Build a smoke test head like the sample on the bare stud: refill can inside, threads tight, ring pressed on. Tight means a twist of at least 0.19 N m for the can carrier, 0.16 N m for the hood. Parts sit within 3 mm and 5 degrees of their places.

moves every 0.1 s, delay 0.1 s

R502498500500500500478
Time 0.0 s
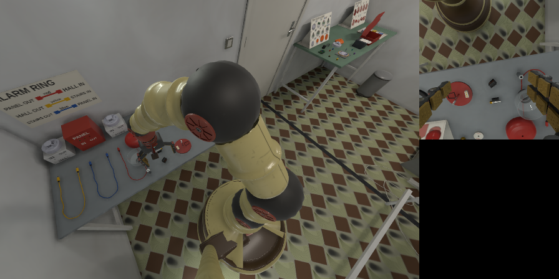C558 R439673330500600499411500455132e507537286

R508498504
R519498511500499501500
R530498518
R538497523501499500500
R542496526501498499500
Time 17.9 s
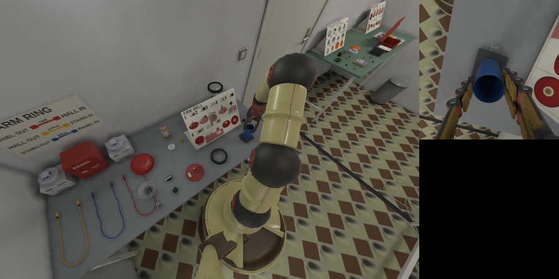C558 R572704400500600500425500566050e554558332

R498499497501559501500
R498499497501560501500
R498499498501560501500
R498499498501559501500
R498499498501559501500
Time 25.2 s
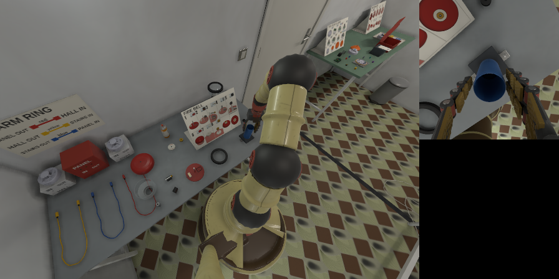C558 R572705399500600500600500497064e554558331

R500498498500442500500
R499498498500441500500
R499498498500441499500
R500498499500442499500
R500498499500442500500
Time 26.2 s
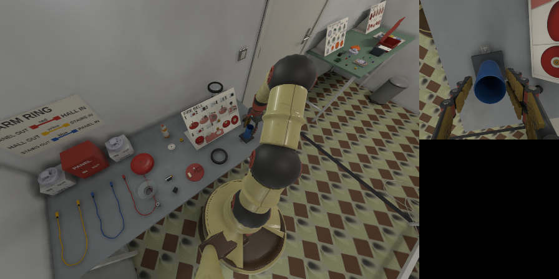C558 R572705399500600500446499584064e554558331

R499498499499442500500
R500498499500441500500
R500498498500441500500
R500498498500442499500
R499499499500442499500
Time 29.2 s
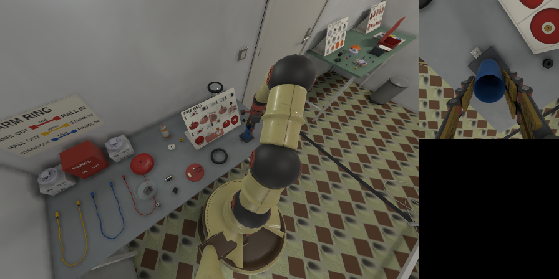C558 R572705399500600500515500599050e553558331

R499499497501560501500
R499499497501561500515
R499499497500561500514
R499499497501556500500
R499499497501535500500
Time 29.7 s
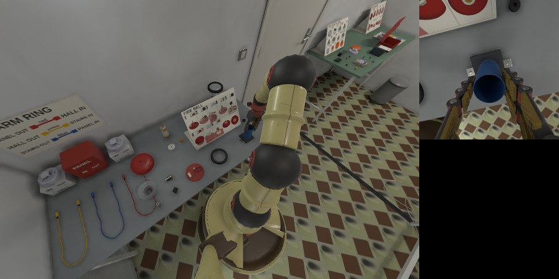C558 R572705400500600500596500528051e554558331

R500498498500508500500
R500497500500477500500
R500498500500453500500
R499498499500443500500
R499498498500441500500
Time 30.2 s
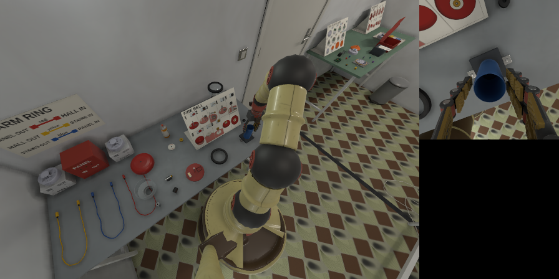C558 R572705399500600500594500534064e554558331

R500498498500441500500
R500498498500442500500
R500498499500442499500
R500499499500441499500
R499499499500441500500
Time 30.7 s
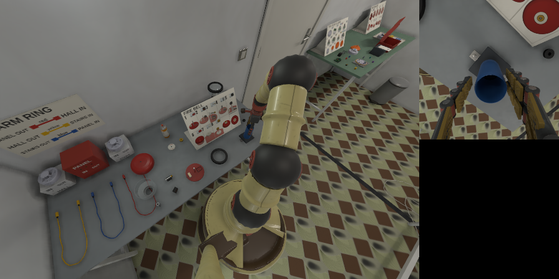C558 R572705399500600500511500599064e554558331

R500498499500441500500
R500498498500441500500
R500498498500442499500
R500498499500442499500
R499498499500441500500
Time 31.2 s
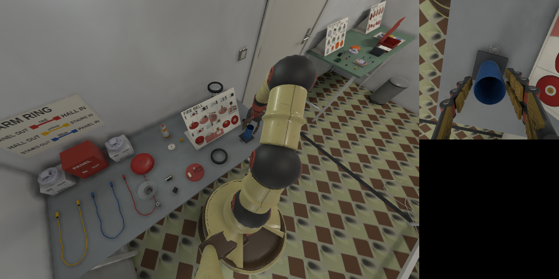C558 R572705399500600500415500553064e554558331

R499498499499441500500
R500498498500441499500
R500498499500442499500
R500499498500442500500
R499498499500441500500
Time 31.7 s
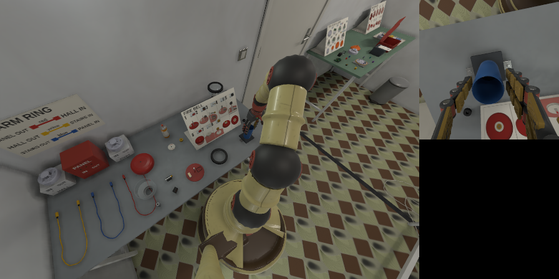C558 R572705399500600500416500446064e554559331

R500498499500441500477
R500498499500442499500
R499499499500446499500
R499498498500466500500
R500498498500488500500
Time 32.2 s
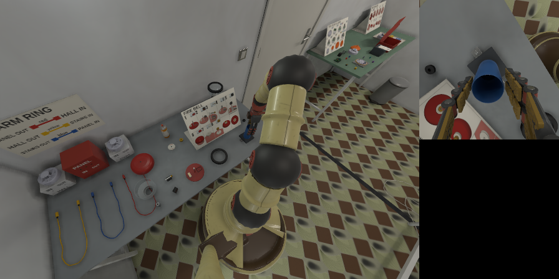C558 R572705399501600500509500400058e554559331

hold
hold
hold
hold
R500499497500525500500
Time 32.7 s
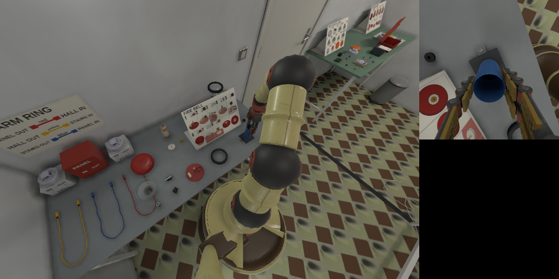C558 R572705399501600500520500402050e554558331

R500499497500550501500
R500499496500559501500
R500499496500560500500
R500499496500561500500
R499499496500561500500
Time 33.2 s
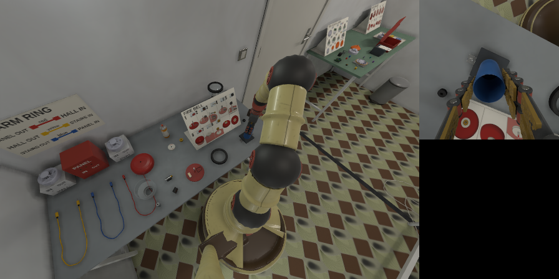C558 R572705399500600500443500418050e554559331

R499499496500560500500
R499499496500560500500
R499499496500560500500
R499499496500560500500
R499499496500560501500
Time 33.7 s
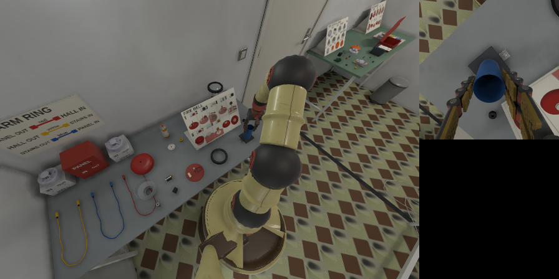C558 R572705400500600500401500516050e554559331

R499499496500560501500
R498499496500561501500
R498499496500561501500
R498499496500560501500
R498499497501560501500
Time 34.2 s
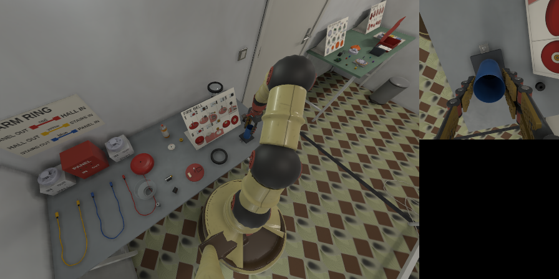C558 R572705399500600500472500596050e553559331

R498499497501560501500
R499499497501560501500
R499498497501560501500
R499498497501560500515
R499498497501560500514
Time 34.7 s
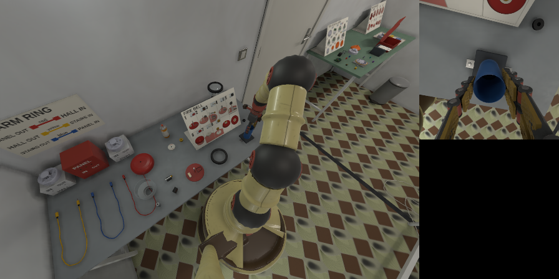C558 R572705399500600500574500568050e554559331

R499498497501556500500
R499498497500536500500
R499498499500509500500
R500499500500478500500
R500499500500455500500
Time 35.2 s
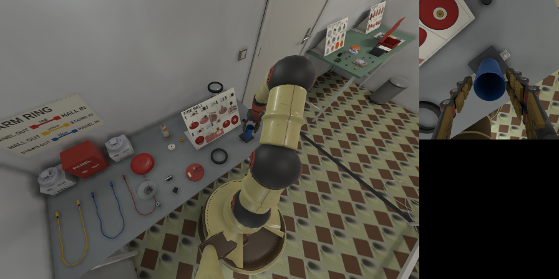C558 R572705399500600500600500500064e554559331

R500498499500445500500
R500498498500443500500
R500498498500444500500
R499498499500444500500
R499498499500444500500
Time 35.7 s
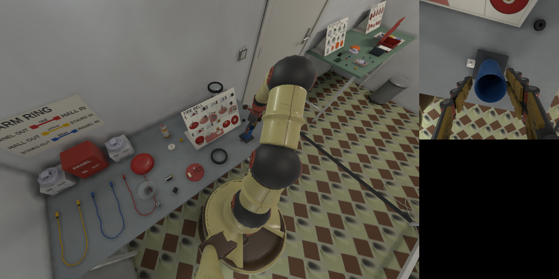C558 R572705399500600500556500583064e554559331

R500498499500444500500
R500498498500443500500
R500498498500443500500
R500498499500444499500
R500498499500444499500
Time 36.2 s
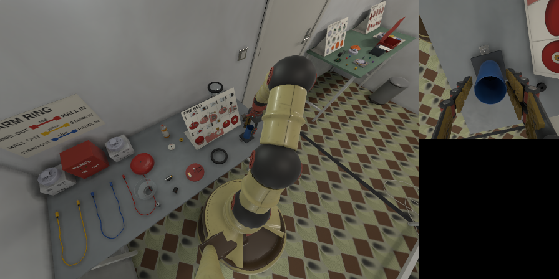C558 R572705399499600500453500588064e554559331

R499498499500444500500
R500499499500444500500
R500499499500444500500
R500498498500444500500
R500498499500444500500
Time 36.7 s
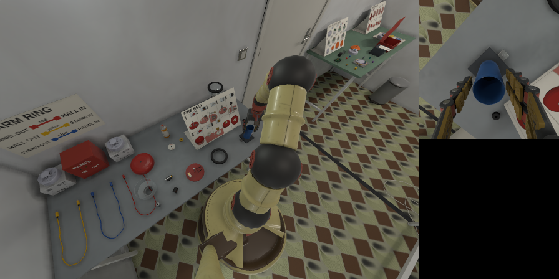C558 R572705399500600500400500501064e554559331

R499498499500443499500
R499498499500443499500
R499498499500444500500
R500498498500444500500
R500498498500444500500
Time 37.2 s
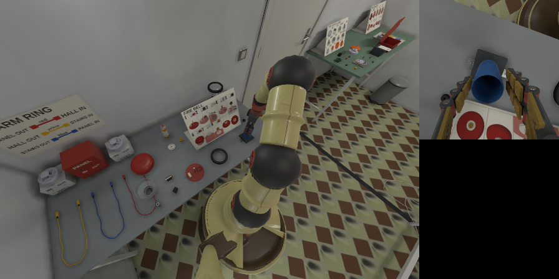C558 R572705399500600499452499412064e554559331

R500498499500444500500
R500498499500444500478
R499499499500444499500
R499499499500447499500
R499498498500467500500
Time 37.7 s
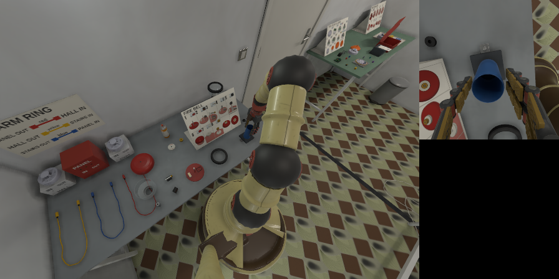C558 R572705399500600499554499416063e554559331

hold
R500498498500499500500
hold
hold
R500498498500500500490
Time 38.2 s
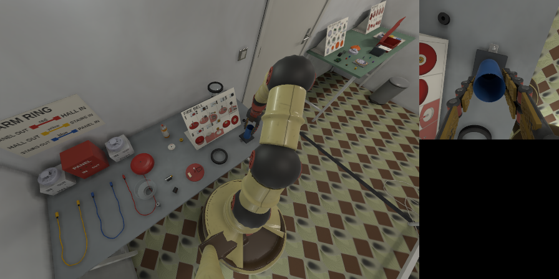C558 R572705399500600500576499435050e554559331

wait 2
R500498498500523500500
R500498498501547500500
R501498498501555500500
R501498497501555501500
R501498497501555501500
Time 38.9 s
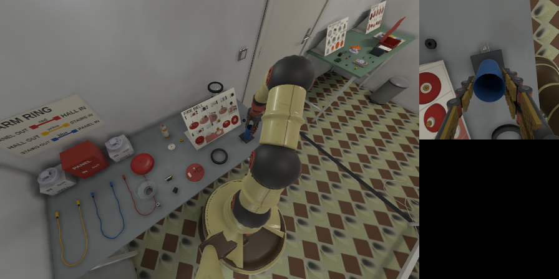C558 R572705399501600499531499405050e554559331

R501498497501555500500
R501498496501556500500
R500498496501556500500
R500498495500555500500
R500498495500555500500
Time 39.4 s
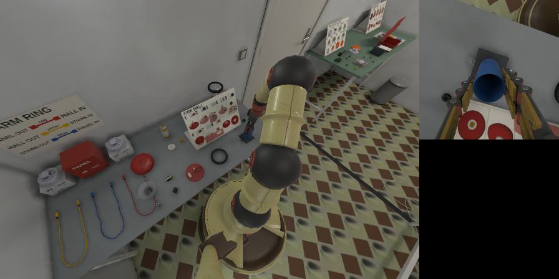C558 R572705399499600500434500425050e554559330

R500498495500556500500
R499498495499556500500
R499498495499555500500
R499498495499555501500
R498498495499555501500
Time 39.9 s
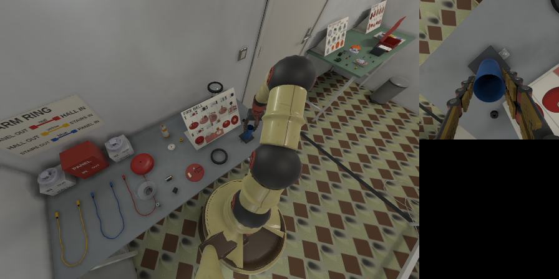C558 R572706399500600501402500518050e554559330

R498498495499556501500
R498498495500556501500
R498498496500555501500
R498498496500555502500
R498498496501553502500
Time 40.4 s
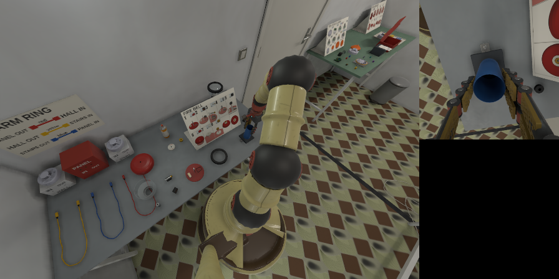C558 R572706399501600500466500594050e553559330

R497498497501539501500
R497498497501524501500
R497498497501518501500
R498498497501517501500
R498498497501516501500
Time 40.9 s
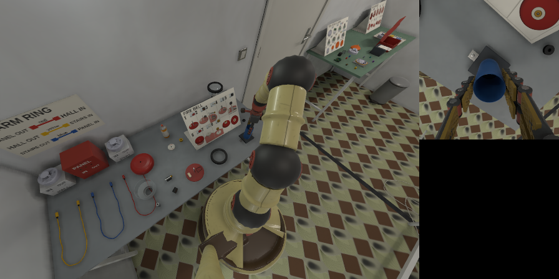C558 R572706399500600500530500595050e553559331

R498498497501516500500
R498498498500517500500
R498498498501517500500
R498498498501516500500
R498498498501516500500
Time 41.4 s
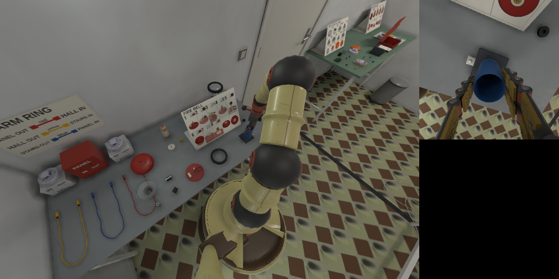C558 R572706399500600500557500582050e553559331

R498498498501517500500
R498498498501517500500
R498498498501516500500
R498498498501516500500
R498498498501516500500
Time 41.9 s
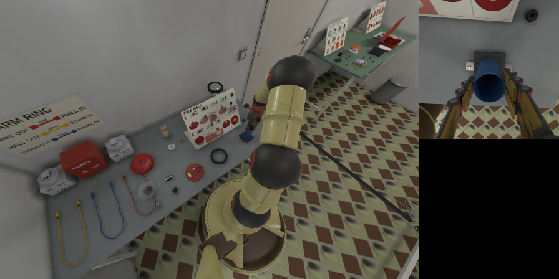C558 R572706399500600500579500562050e553559331

R498498498501517500500
R498498498501517500500
R499498498501517500500
R499498498500517500500
R499498498500516500500
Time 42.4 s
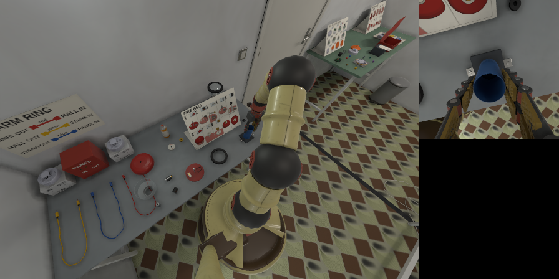C558 R572706399500600500593500536050e554559331

R499498498500513500500
R500498499500499500500
hold
hold
hold
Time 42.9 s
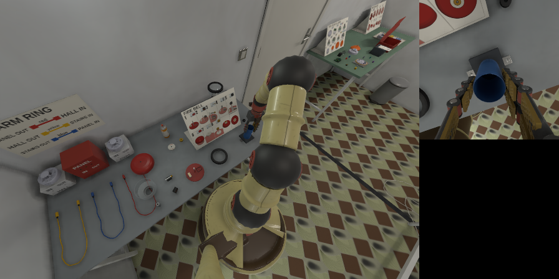C558 R572706399500600500597500525050e554559331

hold
R500498499500499500515
R500498499500499500510
hold
hold
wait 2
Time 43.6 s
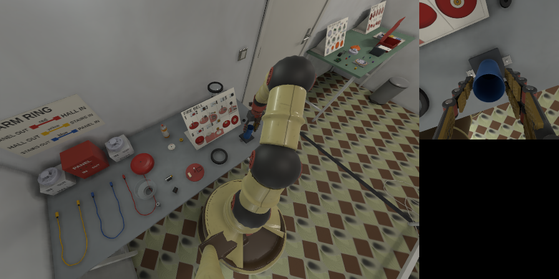C558 R572706399500600500597500526060e554559331

R499498498500500500525
R499490498500499500500
R499479499
R497466499501496500500
R492458498500493500500
R483455499500491500500
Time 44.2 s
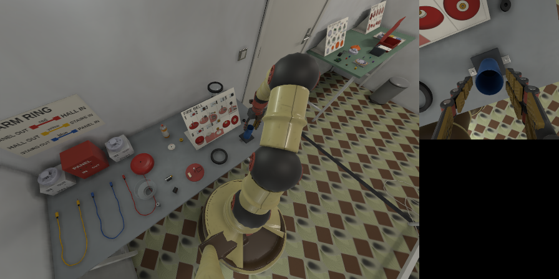C558 R572698399500600500596500529067e552555327

R472456501500490500500
R464460501499490500500
R459465500499490500500
R456469500499490500500
R454472500499490501500
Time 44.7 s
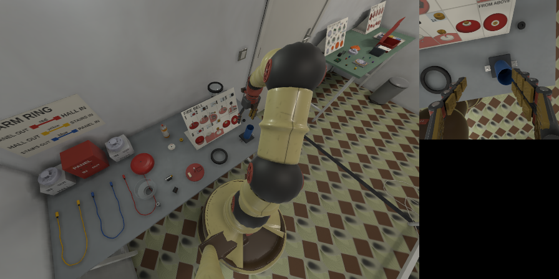C558 R556676400501600501589499546085e544545316

R452474501500490501500
R451477501500490501500
R449480500500490501500
R448482501500490501500
R448483501499490501500
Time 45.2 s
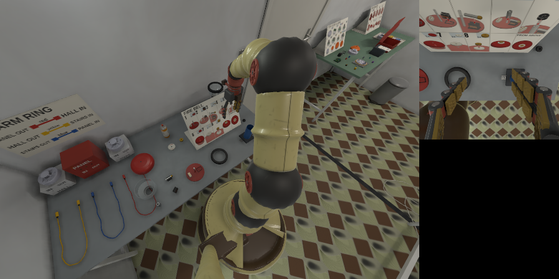C558 R531663401501600501579499562085e534540311

R448485500499490501500
R448487500500490501500
R448489500500491501500
R447491501500491501500
R447493501500490501500
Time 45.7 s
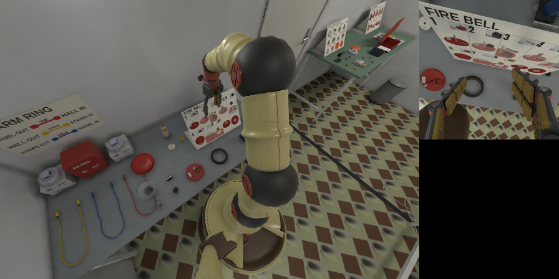C558 R503656402501600500566499575085e525540311

R447495501500490501500
R447496501500490501500
R448498500500490501500
R448501500500490501500
R448504501500490501500
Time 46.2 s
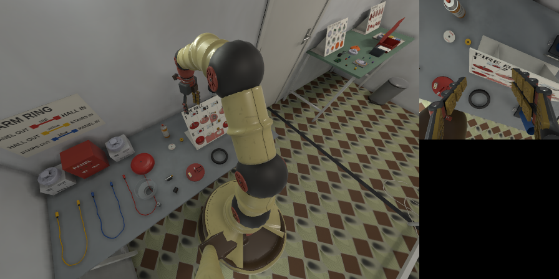C558 R471654403501600500549499587085e511545316

R449507501500490501500
R450511501500490501500
R451514501500490501500
R453519501500491501500
R456524501501491502500
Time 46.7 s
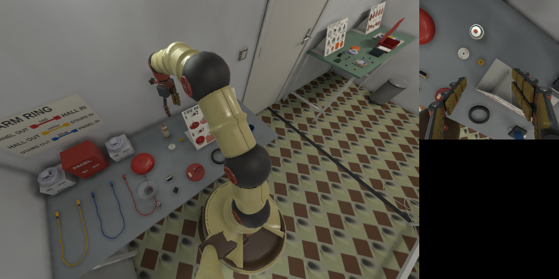C558 R445659404501600500533500595085e499553322

R461531501501490502500
R466536500500490501500
R474542500500490501500
R481545500501491501500
R490541500501492501500
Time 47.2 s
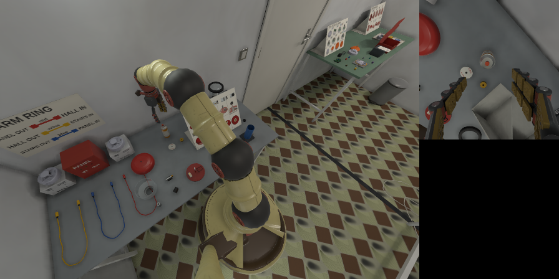C558 R424677404501600499514500599085e485567329

R497534499500493501500
R501520500
R502506500501499501500
hold
R502498499
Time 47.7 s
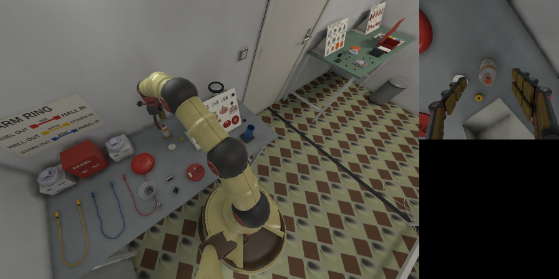C558 R421692404501600500505500600085e481574332

hold
hold
R502499500
R503499501
hold
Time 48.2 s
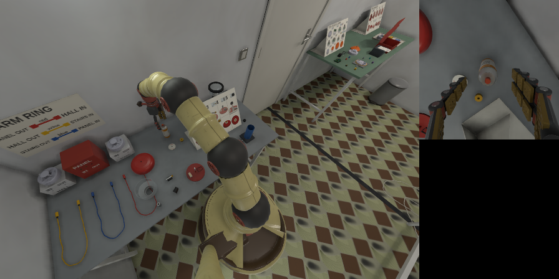C558 R421692405500600500505500600085e481574333

hold
hold
R502504498
R503511496500500501460
R504517496500500500460
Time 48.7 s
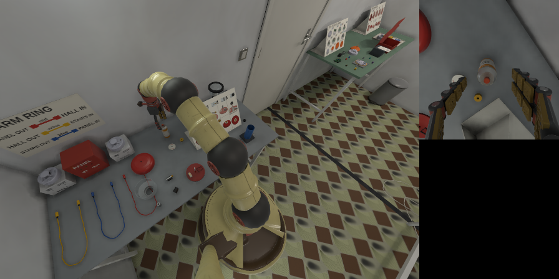C558 R421693405500600500505500600085e481575333

R504518497500500500460
R503516497
R502511499500500501460
R501504499500500501463
hold
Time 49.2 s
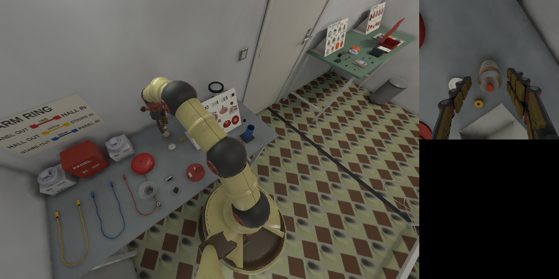C558 R422703404500600500505500600063e480578334

hold
hold
hold
hold
hold
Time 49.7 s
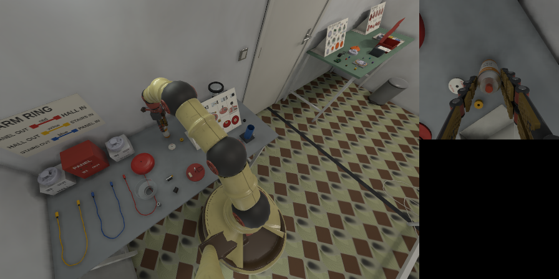C558 R422703403500600500505500600044e480579334

hold
hold
hold
hold
R502488498500499500500
R503478497500497500500
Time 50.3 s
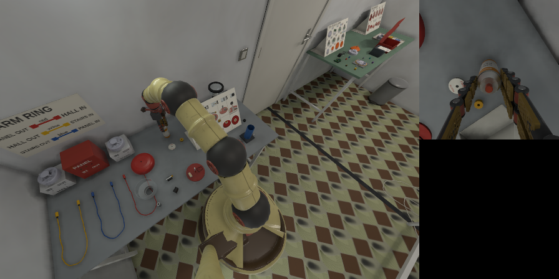C558 R422703403500600500505500600043e480579334

R508467491501495500500
R515464482500493500500
R523463475500492500500
R529466471500491499500
R534470470499490499500
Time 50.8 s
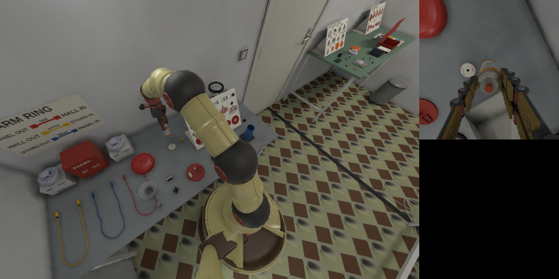C558 R429686395499600501493499600043e487565326

R537473471499490499500
R540475474499490499500
R543478476499490499500
R546480480499490499500
R548481483499490499500
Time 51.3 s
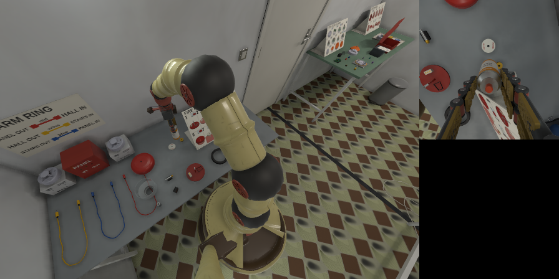C558 R450674380499600501474499596043e502548311

R551484487499490499500
R552486491499490499500
R553488495499490499500
R554489499500490499500
R554491502500490499500
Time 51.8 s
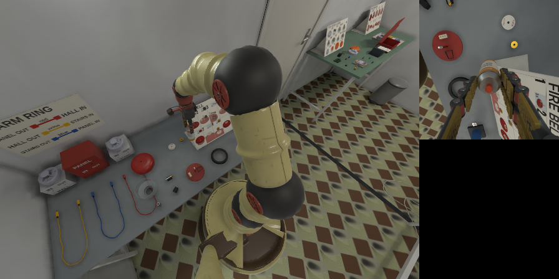C558 R477667375499600500456499590043e518539300

R554492504500490499500
R554493507500489498500
R554494510500489498500
R554495512499489499500
R553496513500489499500
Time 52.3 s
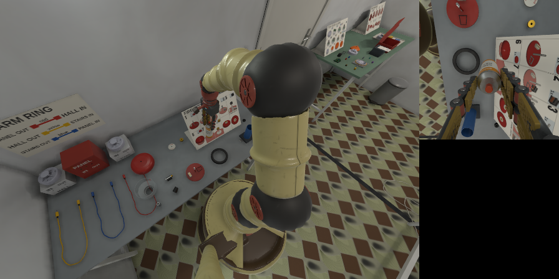C558 R505664378499600500439499579043e528536295

R553497514500490499500
R553497515500490498500
R553497516501489498500
R552498517501488499500
R552499517500489499500
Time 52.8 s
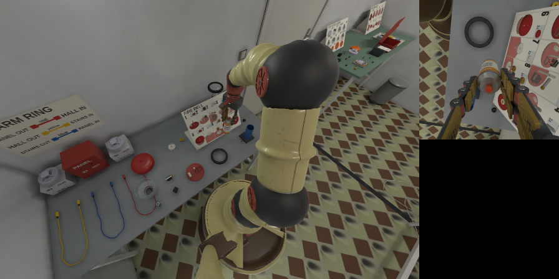C558 R532663386499600500424499565043e535536298

R552499517500489498500
R551500518501489498500
R550502517501489499500
R549504516500489499500
R545505515500489499500
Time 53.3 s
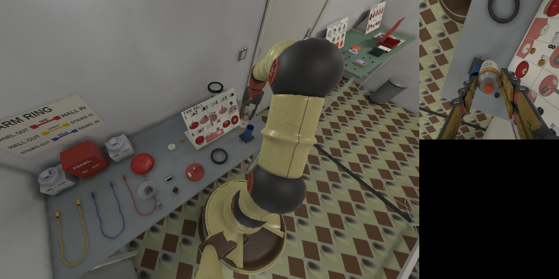C558 R562664396499600500411499545043e545540309

R534508511500491499500
R523509507501494499500
R511505503
hold
hold
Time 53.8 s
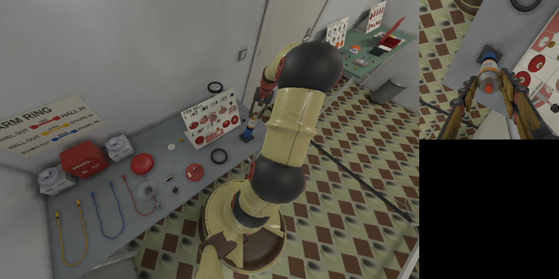C558 R572668400499600500407499537043e549543314

R500498499
hold
hold
hold
R499498498
